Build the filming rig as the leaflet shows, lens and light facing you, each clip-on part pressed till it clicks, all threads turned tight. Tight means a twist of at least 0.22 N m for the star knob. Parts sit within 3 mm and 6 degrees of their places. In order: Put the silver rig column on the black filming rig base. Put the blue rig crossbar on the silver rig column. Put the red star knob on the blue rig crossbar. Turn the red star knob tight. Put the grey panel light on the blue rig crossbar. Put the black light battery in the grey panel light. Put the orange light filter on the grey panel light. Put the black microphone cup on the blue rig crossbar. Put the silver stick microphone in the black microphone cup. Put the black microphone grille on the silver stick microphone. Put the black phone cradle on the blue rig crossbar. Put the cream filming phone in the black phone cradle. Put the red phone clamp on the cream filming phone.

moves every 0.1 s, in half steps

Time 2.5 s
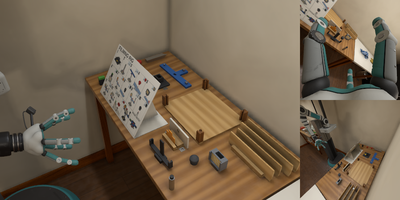C540 R428676418590524537536506407158t500410647i585472647m553573647r447573647l415472647e369560399

R499498502
B502500499
B507499497
B514498495
B520497493
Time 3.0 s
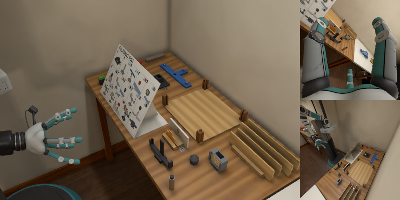C540 R431676419590524536535506407158t500410647i585472647m553573647r447573647l415472647e371560401

B527497490
B533496488
B539495486
B544494484
R502500502 B548494482
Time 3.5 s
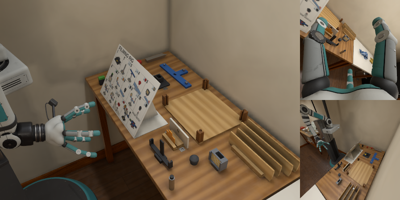C540 R445676426592524531530506405158t500410647i585472647m553573647r447573647l415472647e384560411

B551493480
B555492479
B557492479
B559492478
B560492478
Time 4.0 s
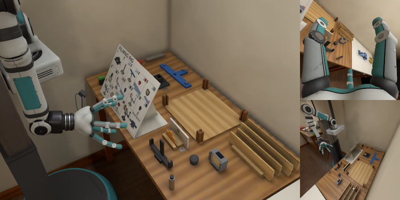C540 R468676435594524523522506403158t500410647i585472647m553573647r447573647l415472647e405560424

B560492478
B558492478
B557492478
B555493479
B552493481
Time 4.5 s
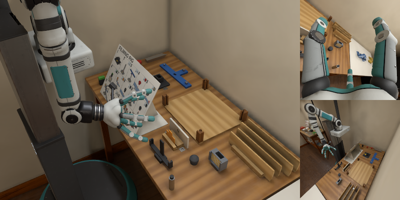C540 R492676442596524516514506401158t500410647i585472647m553573647r447573647l415472647e428560437

B548493482
B543494484
B538495486
B533496488
B527497490
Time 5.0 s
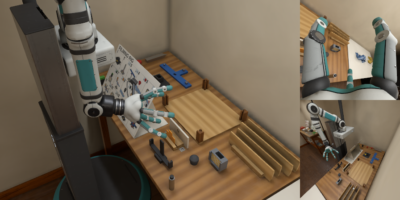C540 R509676446597524510509506401158t500410647i585472647m553573647r447573647l415472647e445560445

B520498492
B514498495
B507499497
hold
hold
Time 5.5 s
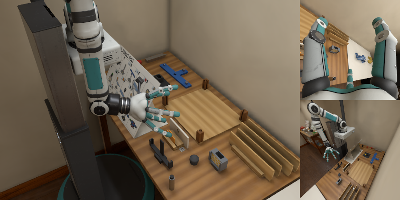C540 R512676447597524509508506400158t500410647i585472647m553573647r447573647l415472647e450560447

hold
hold
hold
R523500521490490504500t500502500i498501500m499498500r501498500l502501500
R543498541478480509500t500505500i495502500m497496500r503496500l505502500
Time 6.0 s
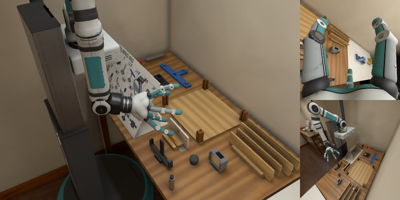C540 R515676450596526513513501401158t500412647i584473647m552571647r448571647l416473647e452559448

R560498558468472513500t500508500i492503500m495493500r505493500l508503500
R564498568464466513500t500510500i491503500m494492500r506492500l509503500
R564496574462464511500t500510500i490503500m494492500r506492500l510503500
R560496576460462509500t500507500i490503500m494492500r506492500l510503500
R556494581460460507500t500506500i490503500m494491500r506491500l510503500
